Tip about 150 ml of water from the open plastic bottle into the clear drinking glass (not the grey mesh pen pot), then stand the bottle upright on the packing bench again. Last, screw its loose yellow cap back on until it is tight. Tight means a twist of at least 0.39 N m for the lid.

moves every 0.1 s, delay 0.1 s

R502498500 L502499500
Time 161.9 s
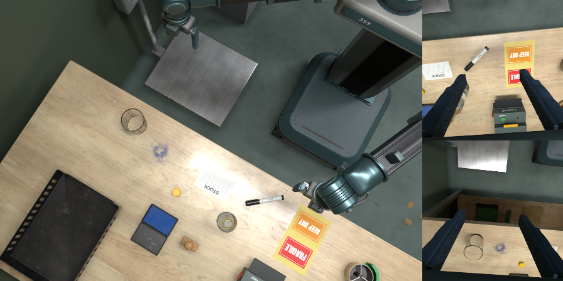C581 R479778371501600500586499450080e504715374 L568778253500600500586500449080e590715268

R505498492499500501500 L501498502500502502500
R509498478496501503500 L501498505501505504500
R514497463494501505500 L502498509501510506500
R518496450492501506500 L502497512501514509500
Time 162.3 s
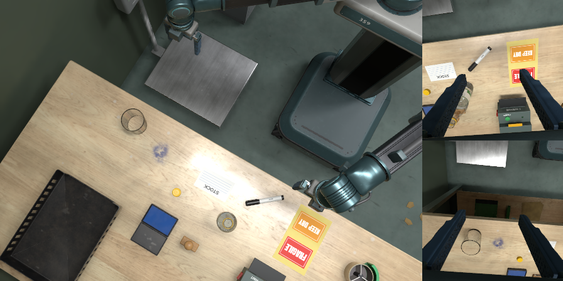C581 R482778362497600495586500449080e510715368 L568778255494600501582505442080e593715269

R521495444490501507500 L500496515501516512500
R521494442490502507500 L500495516501517512500
R521493442490502506500 L500494516500517512500
R520492442490501506500 L500492516499517513500
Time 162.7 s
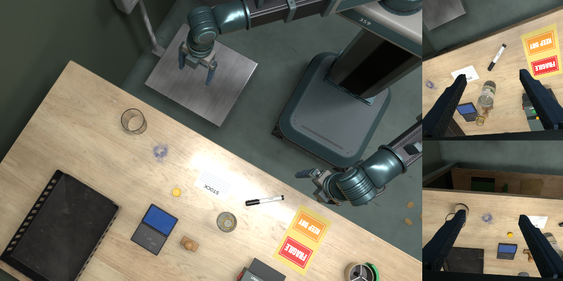C581 R491776336486597481585501447080e524715355 L568776262478597505562518424080e602715274

R520491443490501507500 L500491516498517513500
R521489443490501507500 L500490516498517513500
R521488443489501507500 L500489516497517513500
R520487444489501506500 L501488515496516513500
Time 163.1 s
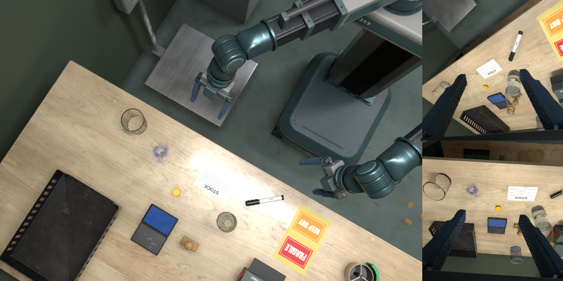C581 R499772310476591467583502445080e537715342 L567772269461591510536525410080e612715278

R520487444490501506500 L501487515496516514500
R520486444490501506500 L500486516495515514500
R521485444490501506500 L500485516494515514500
R521483445490501506500 L500484517493515514500
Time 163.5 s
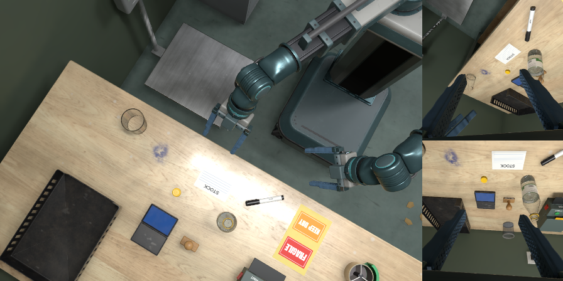C581 R508767285467583455582502443080e549715328 L567767276445583514508522403080e621715283

R520482445489501506500 L500483516493514515500
R520482445489501506500 L501482516493514515500
R520482445490501506500 L501482515492512514500
R520481447490501506500 L501482514492511513500
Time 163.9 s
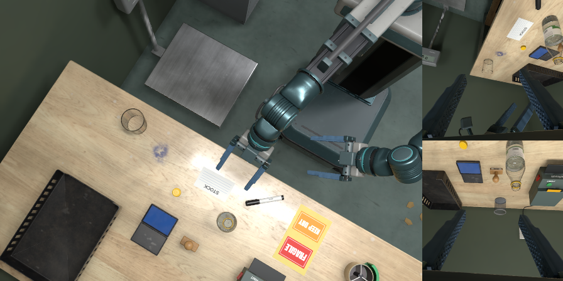C581 R516760260459572444581500441080e559715313 L566760282432571518485509402080e629715287

R516483456492500505500 L501485511494509510500
R512487469494500504500 L500489507496505507500
R507491483496500502500 L500493505497503504500
hold
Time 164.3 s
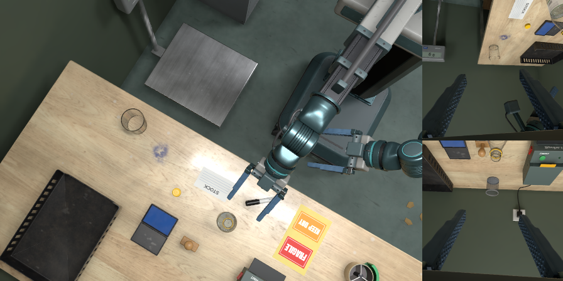C581 R521755245454564438580500440080e565715304 L566756285426564519475500403080e632715290

hold
R501498501
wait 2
L502498501
L502498502
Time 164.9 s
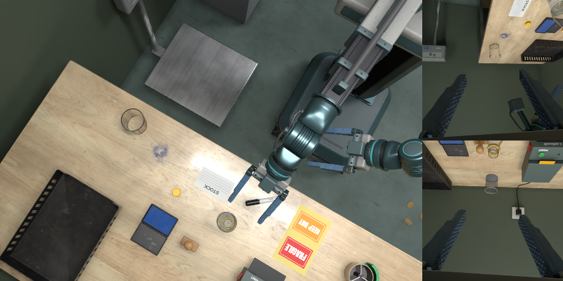C581 R521755245455564438581499441080e565715304 L566755286426564519474500403080e633715290

L502498502500500500500
hold
hold
hold
R501501501 L501501501
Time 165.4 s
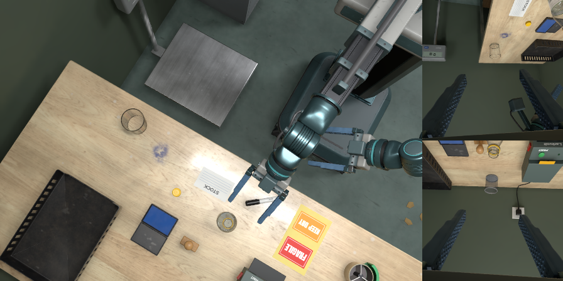C581 R521755245455564438581499441080e565715304 L567755286426564520474500403080e633715290

R501504501e500505500 L501504501e499505500
R501508501e500510500 L501508501e500510500
R501512501e500514500 L501513500e500514500
R501516501e500518500 L501517500e500518500
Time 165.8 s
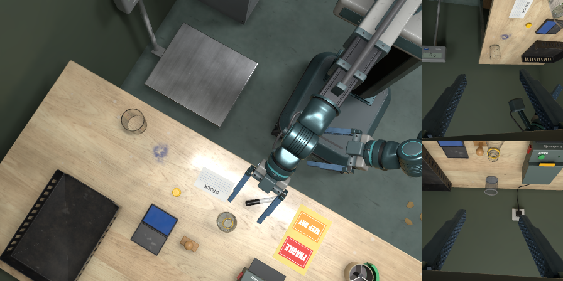C581 R521759245455564438581499441080e565719304 L567759286426564519474500403080e633719290

R501520501e500520499 L501520501e499520500
R501523501e499521498 L501523501e499521500
R501526501e498522497 L501526501e497522500
R501526500e498521497 L501526501e497521500
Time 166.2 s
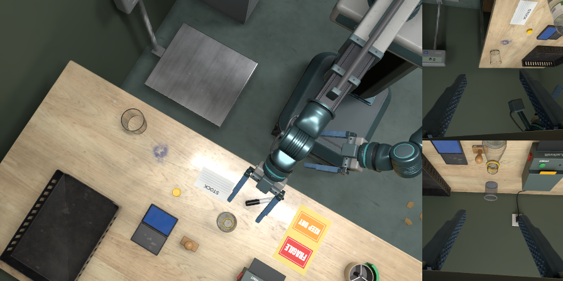C581 R521770245455565439581499441080e565729304 L567770286427565519474500403080e632729290

R501523500e500521499 L501523501e499521500
R502523501e500521499 L501523501e499521500
R502523501e500521500 L501523501e499521500
R501524501e499521499 L501524501e499521500
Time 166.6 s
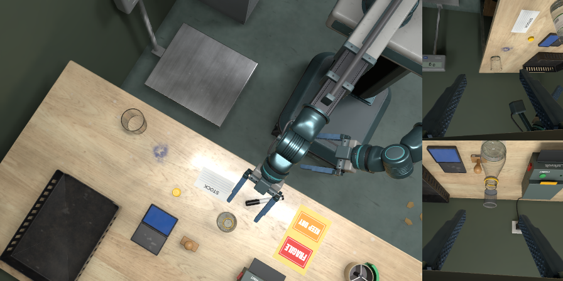C581 R521780245455565439581499441080e565739303 L567780286427565519474500403080e632739290

R501524501e499521499 L501524501e499521500
R501523501e499521499 L501524501e499521500
R501523501e500521499 L501524501e499521500
R501524501e499521499 L501524500e499521500
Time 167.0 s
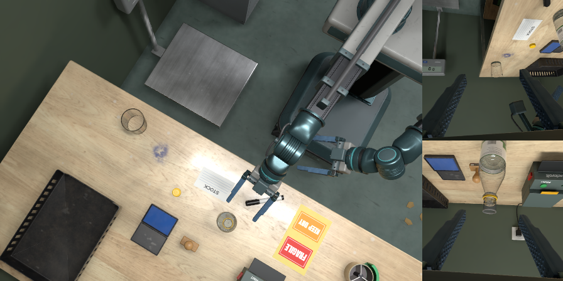C581 R521790245455565439581499441080e565749303 L567790286427566519474500403080e632749290

R501524501e499521499 L501524500e499521500
R501522501e500521500 L501522501e500521500
R501522501e500521500 L501522501e500521500
R501524501e499521499 L501524501e499521500
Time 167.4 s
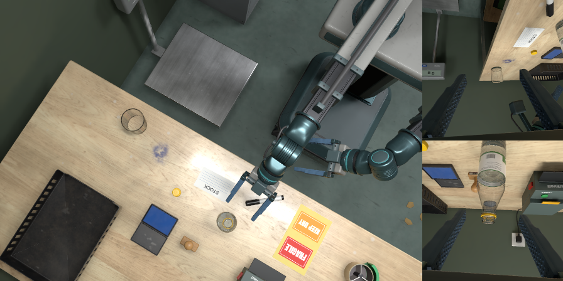C581 R521798245455565439581499441080e565756303 L567799286427565519474500403080e632756290

R500524500e499521499 L501524501e499521500
R500523500e499521499 L501523501e500521500
R501522501e500521500 L501522500e500521500
R501523501e500521500 L501523500e500521500
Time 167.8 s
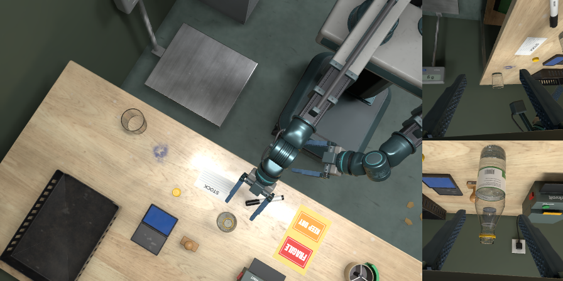C581 R521810245455565439581499441080e565769303 L567810286427565519474500403080e632769290

R501523501e500521500 L501523501e499521500
R501524501e500521499 L501524501e499521500
R501522501e500521500 L501523501e499521500
R501522501e500521500 L501523501e499521500
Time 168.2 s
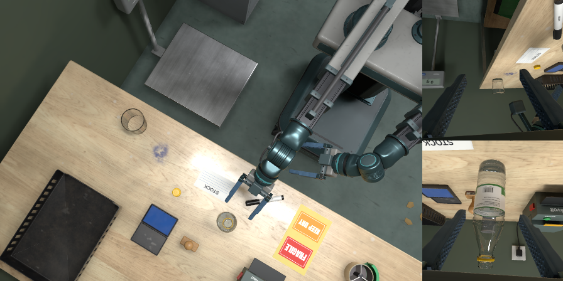C581 R521820245455565439581499441080e565779303 L567820286427565519474500403080e632779290

R501523501e500521499 L501523501e499521500
R501522500e500521499 L501522501e500521500
R501519500e501521501 L500519500e501521499
R501514501e501519502 L500515500e502519499
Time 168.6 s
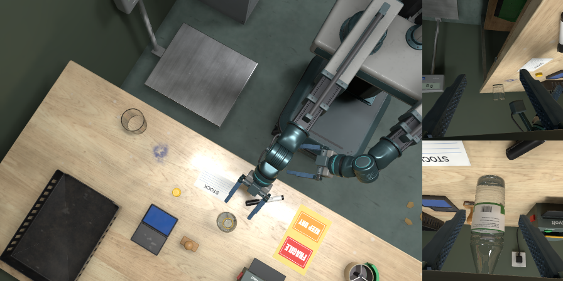C581 R521829245455565438581499441080e565789304 L567829286426565519474500403080e633789290

R501509501e501512501 L501509501e501512500
R501504501e500506500 L501504501e501506500
hold
hold
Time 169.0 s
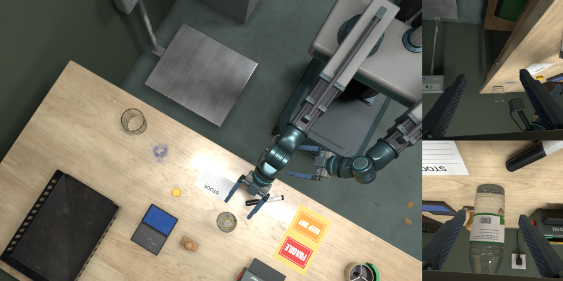C581 R521832245455564438581499441080e565792304 L567832286426564520474500403080e633792290

R500499500 L501499501
R496499496
R491499491
R485499484
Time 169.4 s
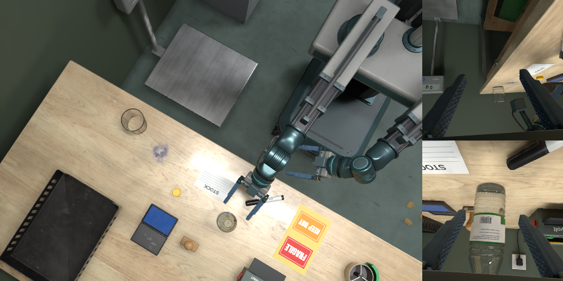C581 R519832243455564438581499441080e563792302 L567832286426564519474500403080e633792290

R481499479
R482499478
R484499480
R489499486500500501500
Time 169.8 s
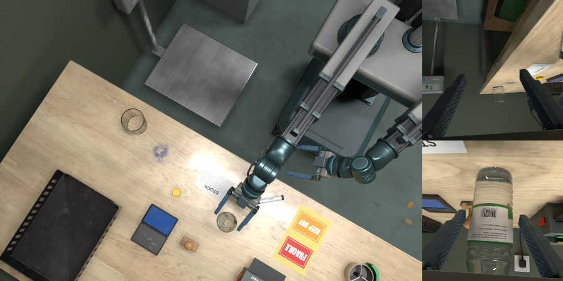C581 R511833234455564438581499441080e555792292 L567832286426564519474500403080e633792290

R494499491
R498498496
hold
R501498501500500500497
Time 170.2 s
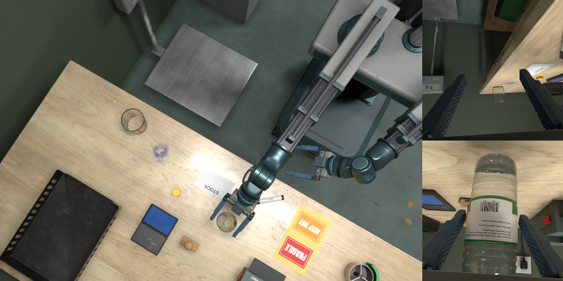C581 R509833231455564438581500441080e553792289 L567832286426564519474500403080e633792290

hold
R501499501500500500497
hold
R501498501500500500497
R501498501500500500497
R501498501500500500497
hold
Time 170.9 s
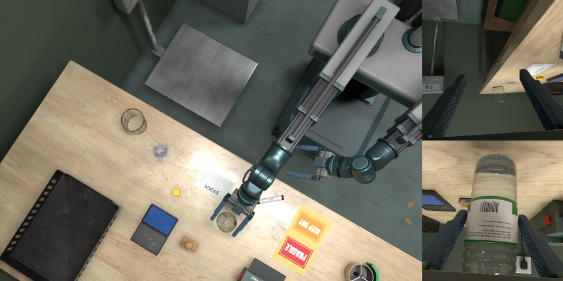C581 R509833231455565438581500441077e553792289 L567832286426564519474500403080e633792290

hold
R501498501500500500497
hold
R501498500500500500497
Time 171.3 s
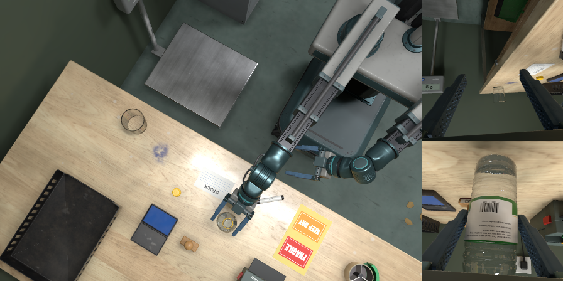C581 R509833231455565438581500441074e554792289 L567832286426564519474500403080e633792290

R501498500500500500497
R501498501500500500497
hold
R500498501500500500497
hold
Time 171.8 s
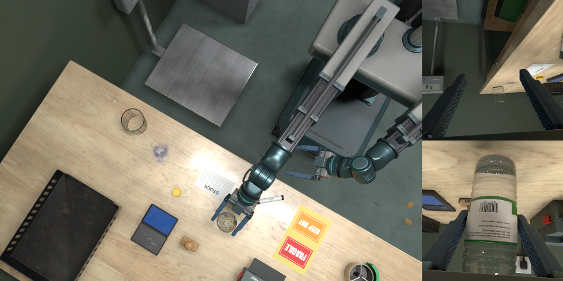C581 R509833231455565438581500441070e553792289 L567832286426564519474500403080e633792290

R501498501500500500497
hold
R501498500500500500497
hold
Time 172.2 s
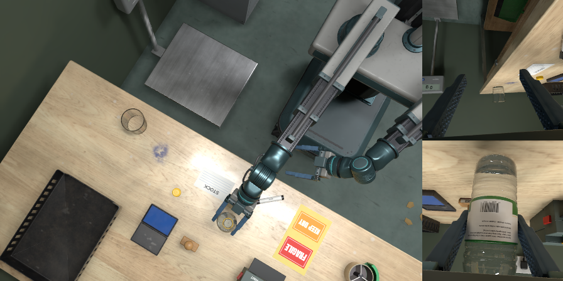C581 R509833231455565438581500441062e553792289 L567832286426564519474500403080e633792290

R501498500500500500497
hold
R501498501500500500497
R501498501500500500497
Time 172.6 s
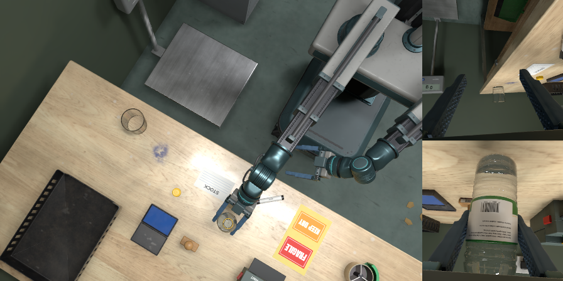C581 R509833231455565439581500441061e554792289 L567832286426564519474500403080e633792290

R501498501500500500497
R501499501500500500497
R501499501500500500497
R501499501499500500497
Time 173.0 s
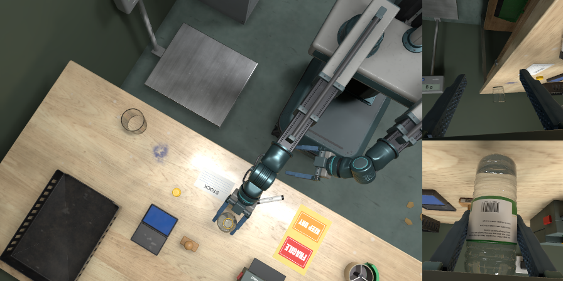C581 R509833231454565439581500441059e554792289 L567832286426564519474500403080e633792290

R501498501499500500497
R501498501499500500497
R501497500499500500497
R500489500495500503497
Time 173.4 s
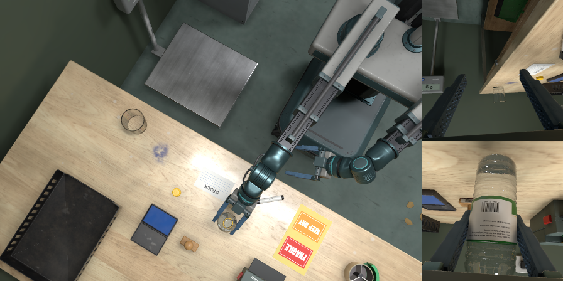C581 R509833231455564438581500441059e554792289 L567833286426564519474500403080e633792290

R497479502491501507497
R488473508488503508497
R478472513486506506497
R471480518487509500497
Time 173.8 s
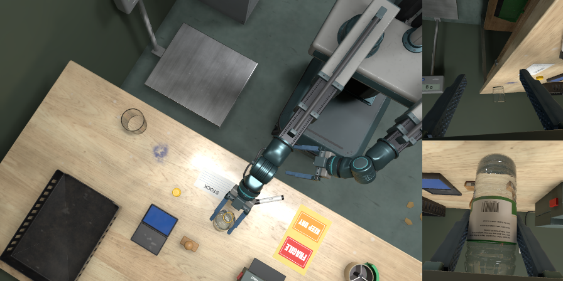C581 R504823234446549431578497437059e554792296 L567832286426564519474500403080e633792290

R468490521489511494497
R467496522490512491497
R469498521491512490497
R470498520491512490497
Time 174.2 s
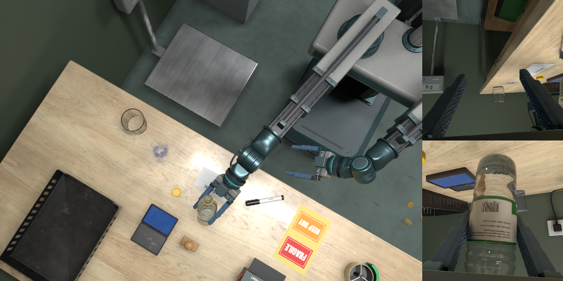C581 R489821243440545434564478426059e545792302 L567833286426564519474500403080e633792290

R469498521491512490497
R467498523490512491497
R466497523490513491497
R466498523490513491500
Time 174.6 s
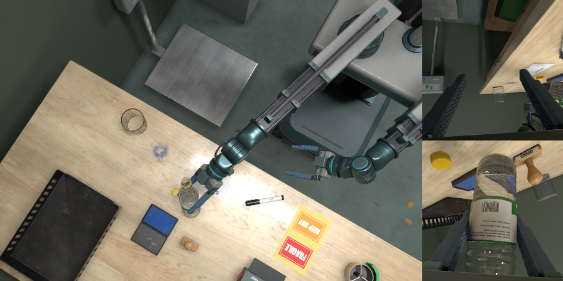C581 R474821252435545439544458421059e535792306 L567833286426564519474500403080e633792290

R466498523490512492500
R466498523490512492500
R466498523490513492500
R466498523490513492500
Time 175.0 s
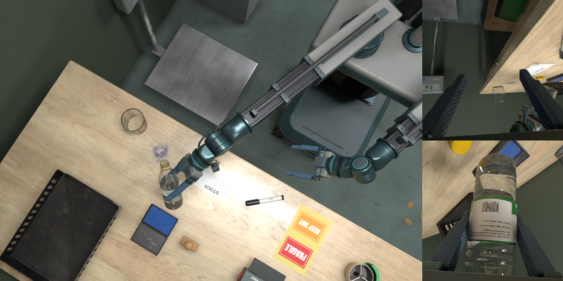C581 R458821262430546446523442422059e523792311 L567833286426564519474500403080e633792290

R467497523489512492500
R468498523489512492500
R469500522489512492500
R471502520490512491500
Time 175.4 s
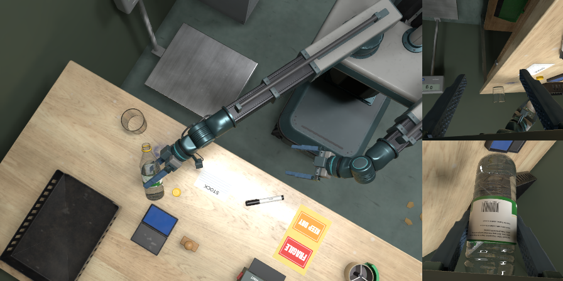C581 R443822272426547452500428431059e512792315 L567833286426564519474500403080e633792290

R473505519491512490500
R476507518492512490500
R478508517492512489500
R481509515491511488500
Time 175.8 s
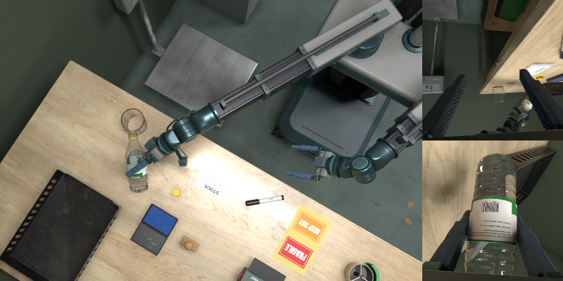C581 R432826280426553459476422443059e501792317 L567833286426564519474500403080e633792290

R483509513492511488500
R486509511492511489500
R490508509492511489500
R494507507491511489500
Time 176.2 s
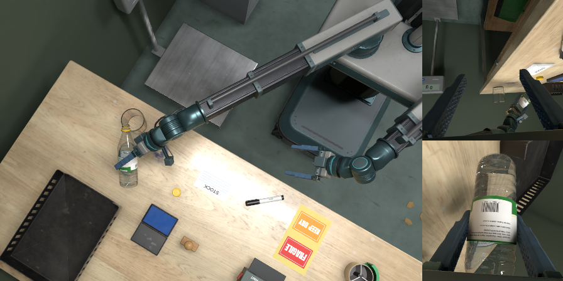C581 R425831285429561464454422459059e492792318 L566833286426564519474500403080e633792290

R497505504490511490500
R500502502491510493500
R502500501493507495500
R502498500496503498500
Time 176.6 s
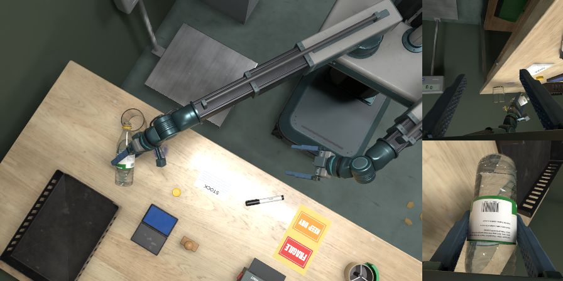C581 R424833286432565466439424476059e489792318 L567833286426564519474500403080e633792290

hold
hold
hold
hold
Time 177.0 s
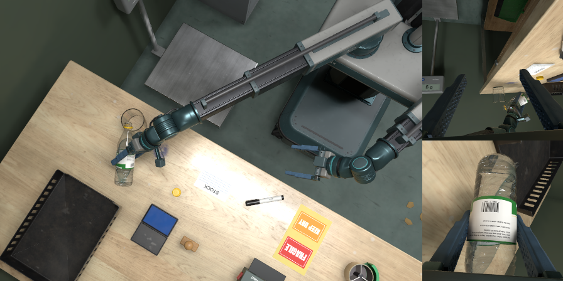C581 R424833286432565466439424478059e489792318 L566833286426564519474500403080e633792290

R503497501
hold
hold
hold
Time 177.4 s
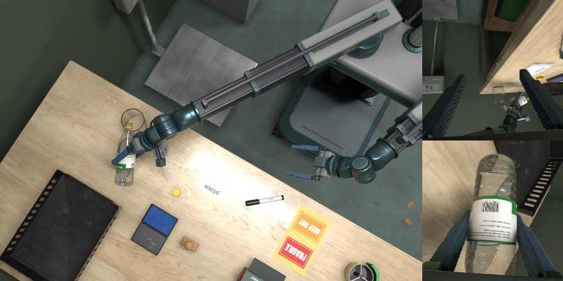C581 R424833286432565466439424477059e490792318 L567833286426564519474500403080e633792290

R501496498496501499500
R500494495492502498500
R500493496490502498500
R501492497490501498500
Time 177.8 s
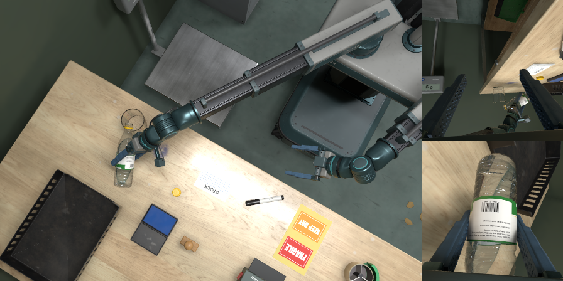C581 R423832285433563461437424486059e489792319 L566833286426564519474500403080e633792290

R502492498490501498500
R502491498491501498500
R501490498491500499500
R501490499491500499500
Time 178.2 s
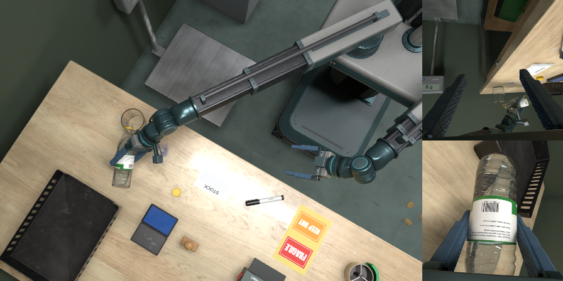C581 R423829283434559453434424497059e488792322 L567833286426564519474500403080e633792290

R502492500493500499500
R502494500495500500500
R501494500496500500500
R501494500496500500500
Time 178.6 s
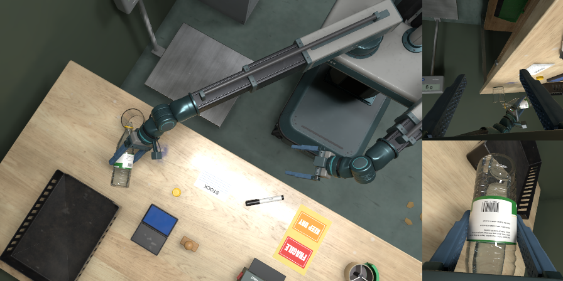C581 R423827283435556448433426504059e488792325 L567833286426564519474500403080e633792290

R502494500497500500500
R502494500497500500500
R502493500497500500500
R501493501497500500500
